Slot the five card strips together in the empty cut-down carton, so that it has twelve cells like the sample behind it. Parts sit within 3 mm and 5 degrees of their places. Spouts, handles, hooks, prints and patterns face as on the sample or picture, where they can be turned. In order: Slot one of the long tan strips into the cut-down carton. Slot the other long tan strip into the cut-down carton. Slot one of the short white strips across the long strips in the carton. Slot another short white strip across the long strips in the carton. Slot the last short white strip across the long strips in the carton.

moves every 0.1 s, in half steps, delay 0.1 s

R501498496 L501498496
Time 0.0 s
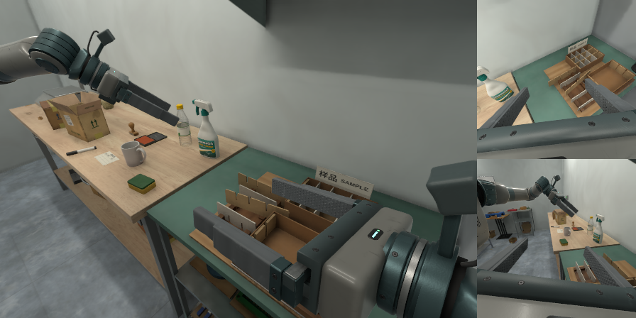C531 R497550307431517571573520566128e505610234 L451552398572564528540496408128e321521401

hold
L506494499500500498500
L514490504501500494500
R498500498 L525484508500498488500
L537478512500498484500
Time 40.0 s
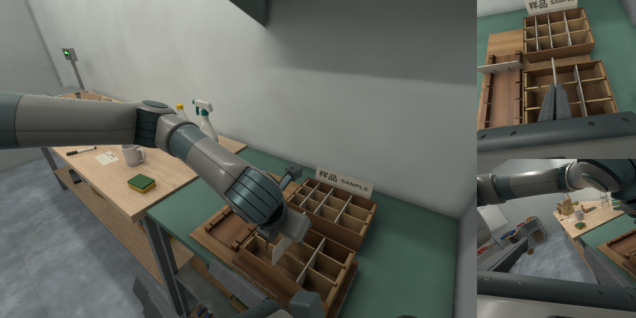C531 R471584303428513569562556554128e470622205 L527614347537582544577500436002e443551378

L498542500
L496544499
L496542499
L496540499
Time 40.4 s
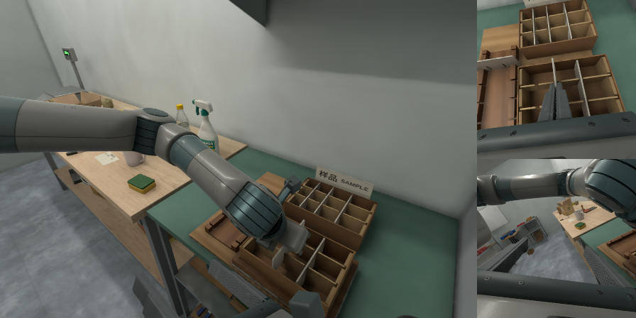C531 R471584303428513569562556554128e470622205 L527621347537582544577500436002e442555376

L498536500
L498530500
L498520500
L496518499
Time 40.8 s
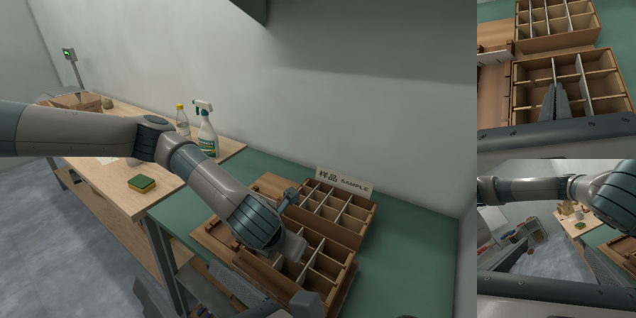C531 R471584303428513569562556554128e470622205 L527627347537582544577500436002e441559375

hold
hold
hold
L496508499e500498500
L496500499500500500515
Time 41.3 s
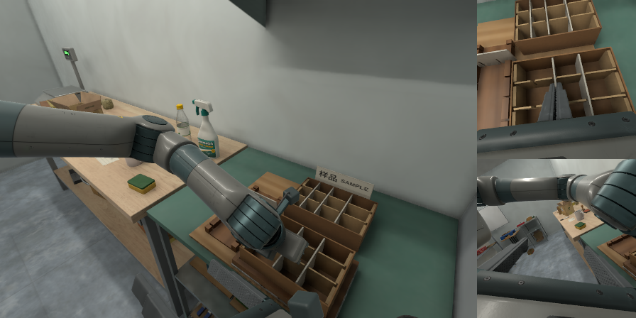C531 R471584303428513569562556554128e470622205 L527627347537582544577500436002e441559375

hold
L500492502
hold
L496490499
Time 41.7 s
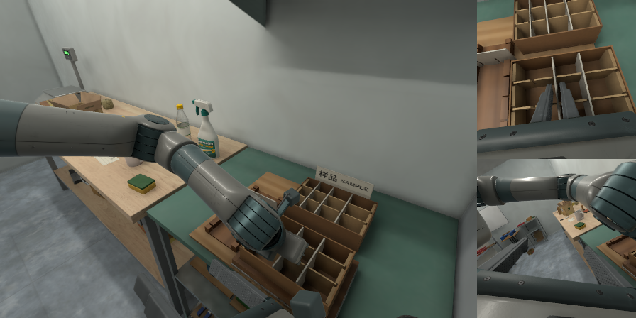C531 R471584304428513569562556554128e470622205 L527628347537582544577500436017e441558375

L498476500
L498458502500502500507
L496434512500508500500
L493424521500518500500
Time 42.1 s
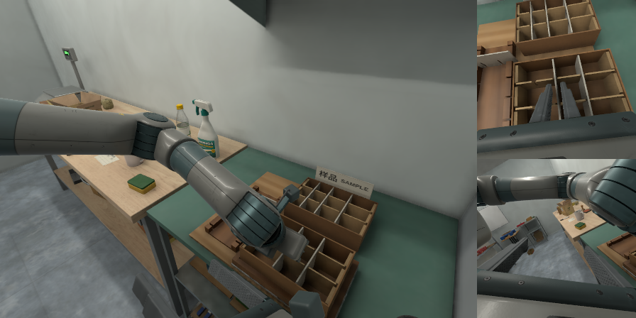C531 R471584303428513569562556554128e470622205 L527625347537582544576500435024e442557376

L488440537498530500500
L487466547498540502500
L484490554498546502500
L484498554500550502500e425466568
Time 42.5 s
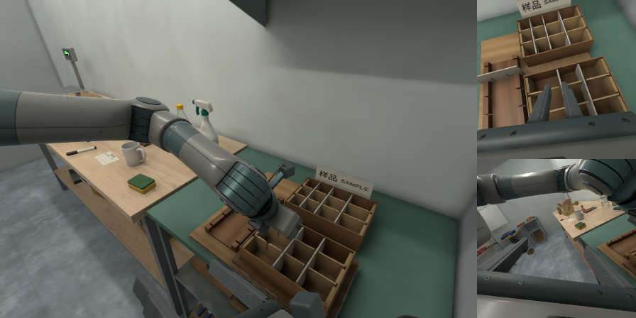C531 R471584303428513569562556554128e470621205 L526615352543582537566500425024e436549385

L484498554500550502500e423460565
L484498554500550502500
L482500554498550502500
L482498554498548502500
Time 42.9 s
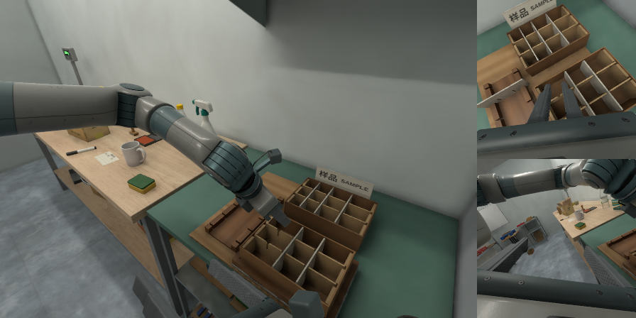C531 R471584304428513569562556554128e470622205 L523615362550583524542501409024e423543396

L482498554498548502500
L482498554499548504500
L482500554499550504500
L480500554500550502500e458458524
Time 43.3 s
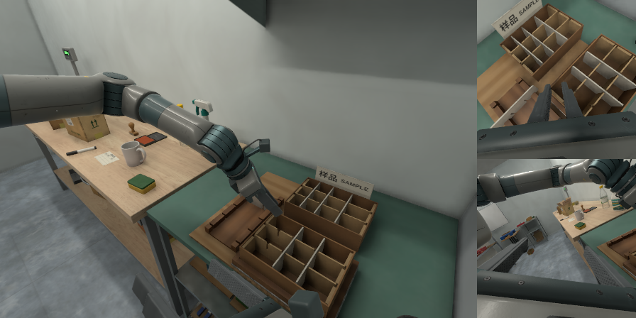C531 R471584304428513569562556554128e470622205 L520615371554584508514500401024e411537403

L480500554500550502500
L480498554500550502500
L479498556500550502500
L480496554500550502500
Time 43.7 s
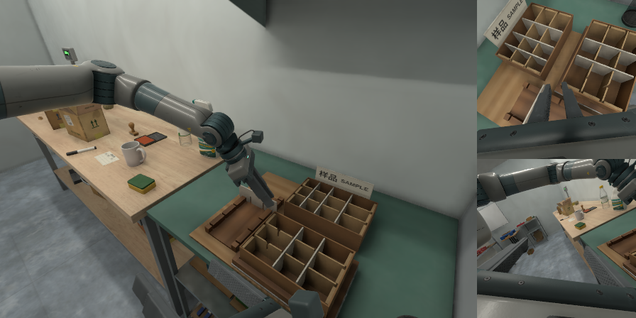C531 R471584304428513569562556554128e470622205 L517615380552585492485500401024e404531407

L478498553502550502500
L478498551502550502500
L476502551502548500500
L478504549500546500500
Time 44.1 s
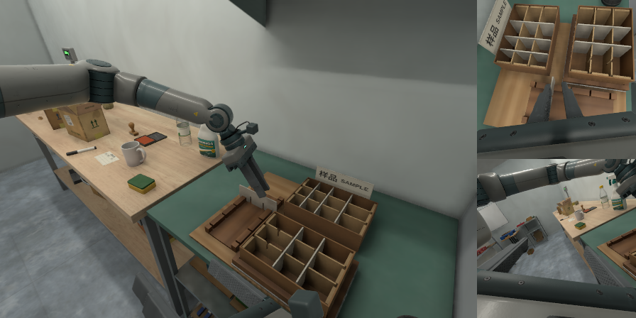C531 R471584304428513569562556554128e470622205 L514615390547586478458500409024e401531408

L482516538500536500500
L488524525500526500500
L493522509
L497510504502506500500
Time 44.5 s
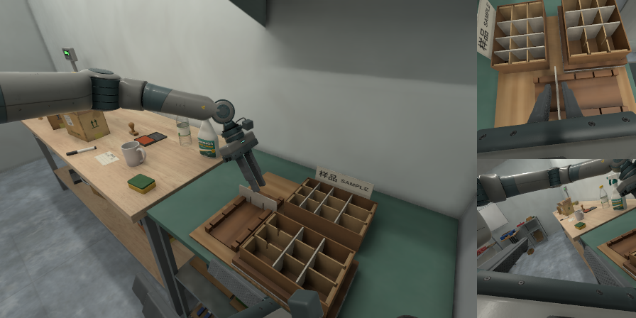C531 R471584304428513569562556554128e470622205 L511618398540586468438500421024e402536407

hold
hold
L498498498
hold
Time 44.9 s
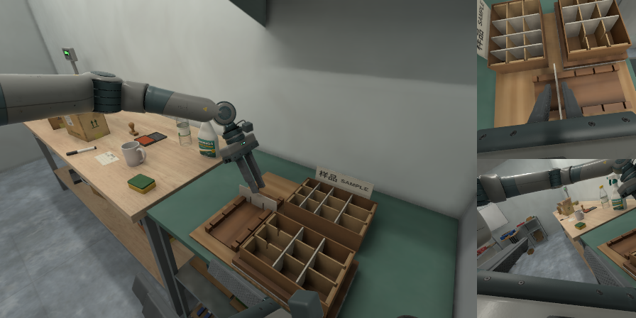C531 R471584304428513569562556554128e470622205 L510619398539586468436500423024e403538406

L498504498
L498512498
L498526498
L498538498
L498542498
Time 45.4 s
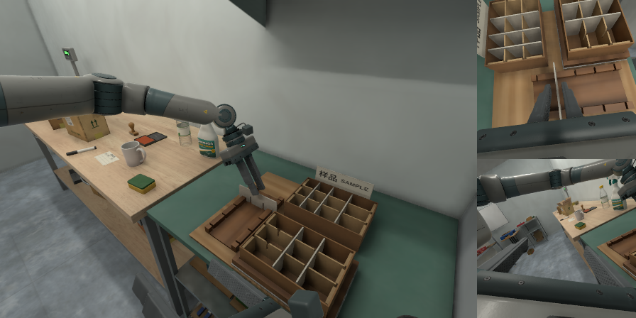C531 R471584304428513569562556554128e470622205 L510622398539586468436500423024e403539406

L498538498
L498528498
hold
hold
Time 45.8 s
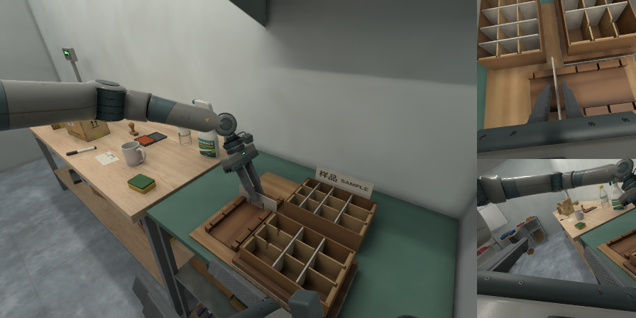C531 R471584304428513569562556554128e470622205 L510629398539586468436500423024e404543405

hold
L498498498500500500476
hold
hold
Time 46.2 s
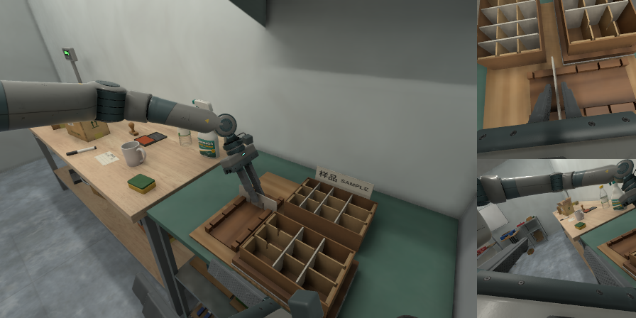C531 R471584304428513569562556554128e470622205 L510629398539586468436500423007e404543404

hold
L498486500
L498468500
L498436500
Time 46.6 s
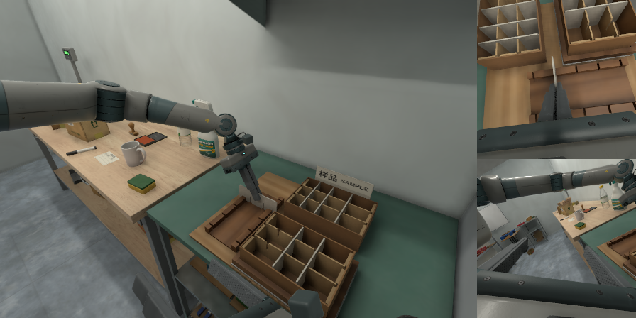C531 R471584304428513569562556554128e470622205 L510628398539586468436500423002e404543404

L498404498
L501382494500496500500e487428518
L502378486500490500500
L504400474500480500500
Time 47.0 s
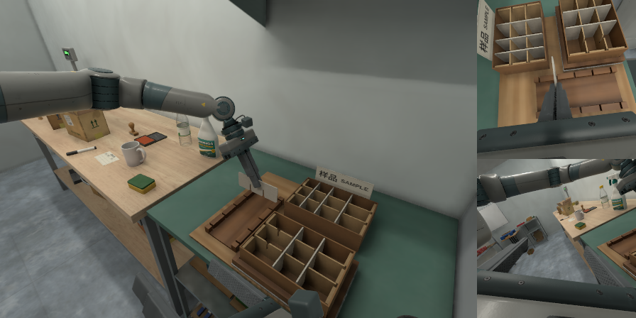C531 R471584304428513569562556554128e470622205 L510610398540586469438501421002e401532408

L508438463500468500500
L509472455498458500500
L511492451498452500500
L511498451498450500500
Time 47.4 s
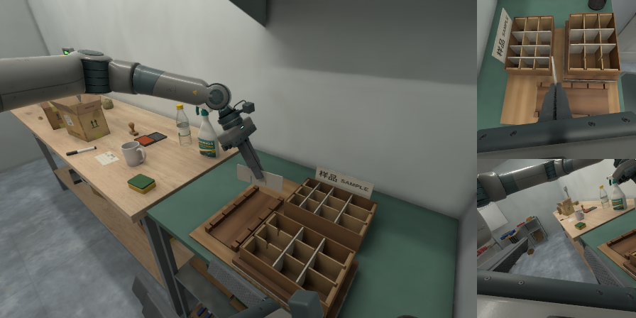C531 R471584304428513569562556554128e470622205 L512603392545586477453500412002e399525409

L510500449500450500500
L510500449500450498500
L508500449500450500500
L507500451500450500500
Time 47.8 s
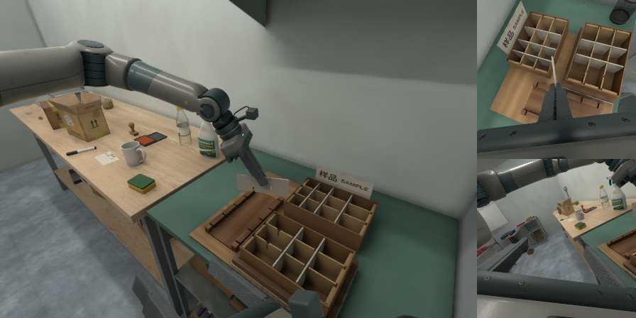C531 R471584304428513569562556554128e470622205 L514603384550586491481501402002e400519409

L507500453500450500500
L509500453500450498500
L509500453500448498500
L507498453500448498500
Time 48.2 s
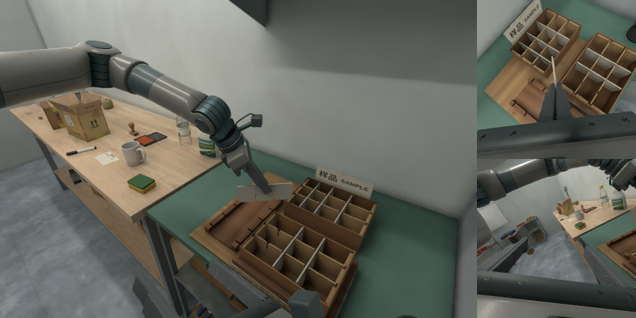C531 R471584304428513569562556554128e470622205 L515603375551586507513500401002e408521406

L505500452500450500500e563522471
L506500450500450500500e568518468
L506500450500450500500e575518461
L504502450500450500500e577518457
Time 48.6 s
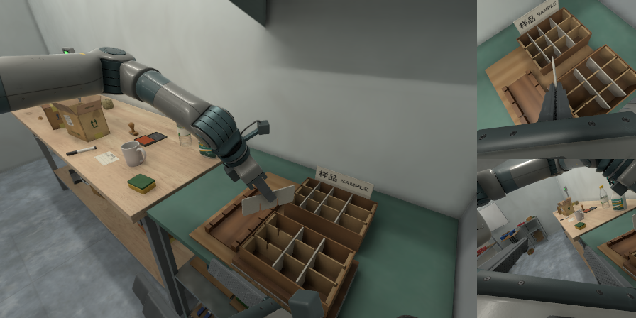C531 R471584304428513569562556554128e470621205 L517604367546586521542500409002e419524401

L502500450502450500500
L501500452502450500500
L501500452502452498500
L500508460500458498500
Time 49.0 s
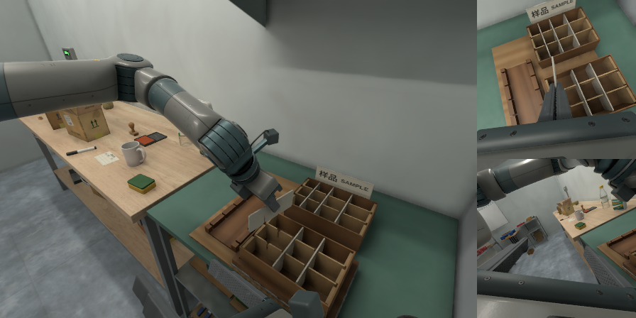C531 R471584304428513569562556554128e470622205 L517604360539586533563501423002e429527396

L499520469500470500500
L499522482500480500500
hold
L499506496
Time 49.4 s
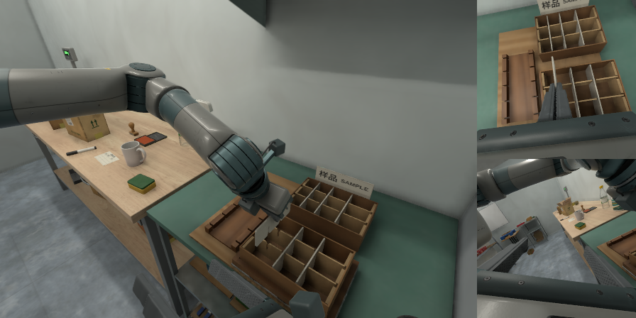C531 R471584303428513569562556554128e470622205 L518607355533586539576501435002e438531389

hold
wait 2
L496502499
L494508499
L494514499
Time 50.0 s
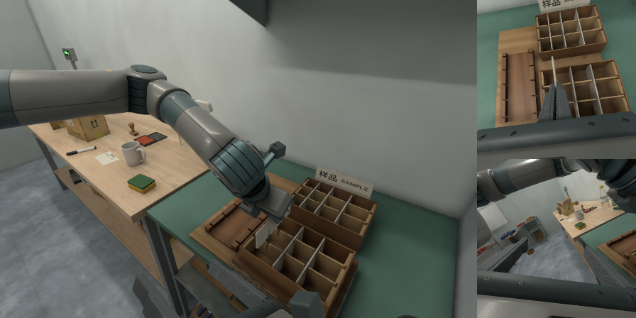C531 R471584303428513569562556554128e470622205 L518608354533586540577500436002e439532388

L494518499
L496526499
L496534499
L498540500
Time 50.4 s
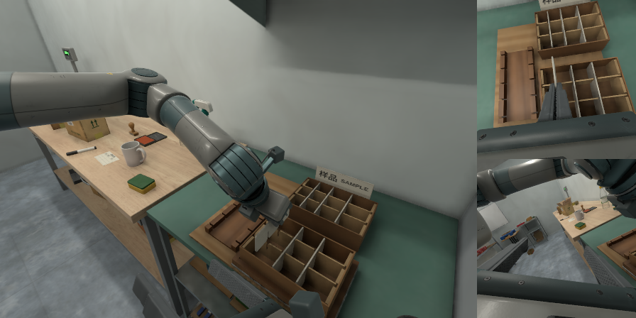C531 R471584303428513569562556554128e470622205 L517611354533586540577500436002e438534388

L498540500
L498540500e499524494
L496542499e499522494
L498544500
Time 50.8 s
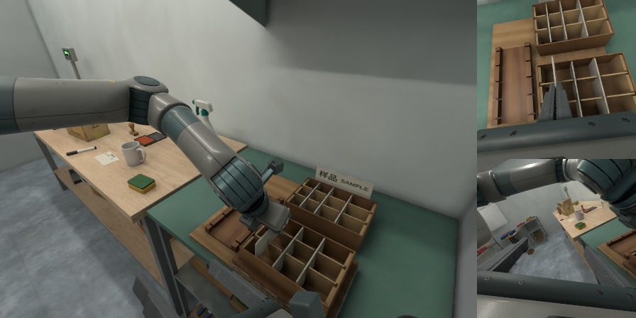C531 R471584303428513569562556554128e470622205 L517618354533586540577501436002e438539387

L498542500
L498540500
L496536499
L498528500
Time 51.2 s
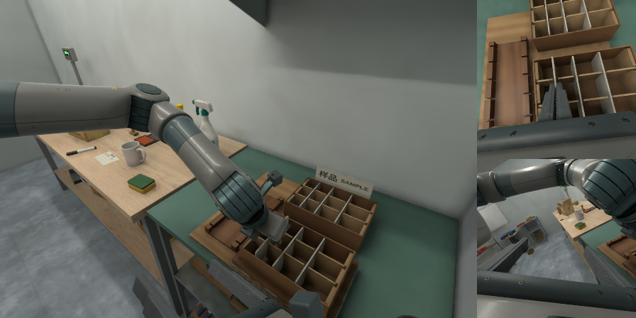C531 R471584303428513569562556554128e470621205 L517625354533586540577501436002e438543385

L498522500
hold
L496516499
hold
